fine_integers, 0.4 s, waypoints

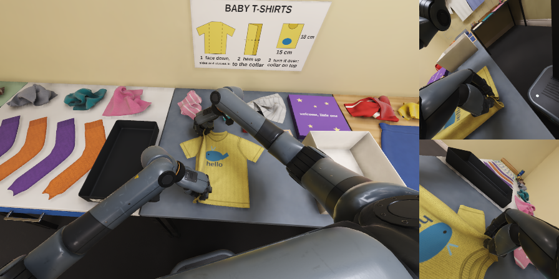R 625 -121 42, 0 -1 -100, 30 95 -1, 0, tips 17 41 122, 24 58 124, 6 57 124, -13 53 121. L 354 -34 42, -1 -1 -100, 30 95 -1, 0, tips 17 -44 121, 25 -59 124, 6 -58 124, -13 -54 121. Base. Head -14 53. Camera 122 -18 663, 59 -15 -79, -25 -97 0
62504,-12124,4189,4772,31023,-120,0,1736,4098,12166,2446,5754,12389,560,5738,12376,-1308,5287,12133,35350,-3441,4199,-4773,-30981,119,0,1701,-4429,12091,2461,-5909,12397,560,-5798,12359,-1323,-5440,12113,0,0,0,-2480,9182

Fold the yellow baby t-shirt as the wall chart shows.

62706,-11453,7998,4781,31014,-116,0,2136,6754,10858,2346,4048,11665,560,4795,11980,-1325,5271,12131,35398,-2661,7988,-4761,-30994,-15,0,2095,-6787,10874,2359,-4186,11684,560,-4965,11976,-1346,-5501,12107,0,0,1,-2477,9182
